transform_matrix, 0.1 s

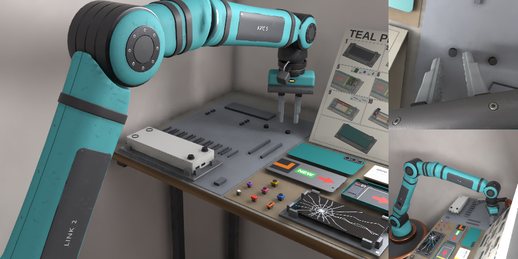R 750 -489 847, -1 0 -100, 9 100 0, 26. Camera -405 -367 1337, 90 10 -41, 10 -100 -2
matrix: -0.996 0.094 -0.006 0.750 0.094 0.996 0.002 -0.489 0.006 0.002 -1.000 0.847; gripper: 0.026

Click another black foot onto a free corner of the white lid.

matrix: -0.996 0.093 0.001 0.750 0.093 0.996 0.002 -0.490 -0.001 0.002 -1.000 0.844
